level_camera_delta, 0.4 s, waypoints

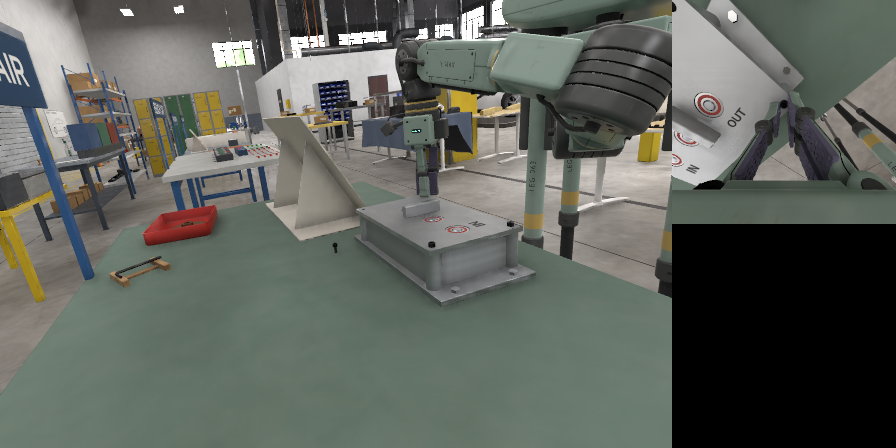R 164 187 757, 0 100 0, 47 0 88, 9. Base. Camera 1139, -4 30 95, 99 12 0

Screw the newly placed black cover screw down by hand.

R494499496500610501491 B500500500
